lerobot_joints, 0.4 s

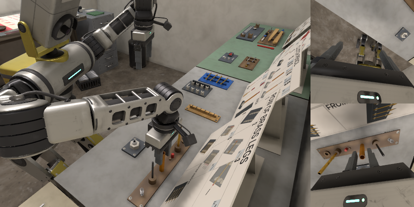R joints 118 31 -116 92 -66 79 -107, 470 -140 74, 0 0 -100, -32 -95 0, 30. L joints 133 50 -93 118 129 -103 72, 305 178 219, 0 0 -100, 0 -100 0, 110. Torso joints 259. Base. Camera 553 -541 562, -21 78 -59, 96 28 2
{"right_j1.pos": 118.0, "right_j2.pos": 30.8, "right_j3.pos": -116.2, "right_j4.pos": 92.4, "right_j5.pos": -66.1, "right_j6.pos": 78.9, "right_j7.pos": -107.5, "right_grip.pos": 28, "left_j1.pos": 132.6, "left_j2.pos": 49.9, "left_j3.pos": -93.0, "left_j4.pos": 117.9, "left_j5.pos": 128.6, "left_j6.pos": -102.6, "left_j7.pos": 71.7, "left_grip.pos": 100, "t1.pos": 259.5, "forward.pos": 0.0, "left.pos": 0.0, "turn_left.pos": 0.0}

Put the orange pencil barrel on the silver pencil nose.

{"right_j1.pos": 117.6, "right_j2.pos": 30.9, "right_j3.pos": -116.3, "right_j4.pos": 92.7, "right_j5.pos": -66.5, "right_j6.pos": 78.5, "right_j7.pos": -107.3, "right_grip.pos": 28, "left_j1.pos": 132.6, "left_j2.pos": 49.9, "left_j3.pos": -93.0, "left_j4.pos": 117.9, "left_j5.pos": 128.6, "left_j6.pos": -102.6, "left_j7.pos": 71.7, "left_grip.pos": 100, "t1.pos": 259.5, "forward.pos": -0.1, "left.pos": 0.0, "turn_left.pos": 0.0}
